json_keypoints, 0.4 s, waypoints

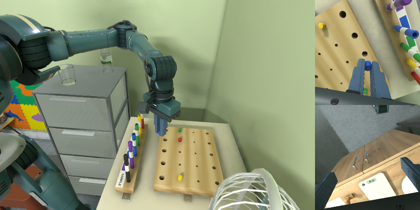R 306 -295 312, 0 0 -100, 0 100 0, 110. L 416 307 103, 1 0 -100, -92 40 -1, 11. Base. Camera 568 -106 483, -31 78 -54, 93 38 2
{"right": {"points": [306.0, -294.7, 432.0, 305.9, -359.6, 312.0, 306.1, -229.6, 312.1]}, "left": {"points": [414.7, 307.7, 222.5, 401.9, 313.5, 102.3, 430.3, 301.2, 102.7]}, "base": [0.0, 0.0, 0.000]}

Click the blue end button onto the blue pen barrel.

{"right": {"points": [306.0, -294.7, 432.0, 306.0, -359.7, 312.0, 306.1, -229.7, 312.1]}, "left": {"points": [344.5, 273.7, 260.4, 335.8, 277.2, 140.3, 354.2, 269.2, 140.4]}, "base": [0.0, -0.2, 0.000]}
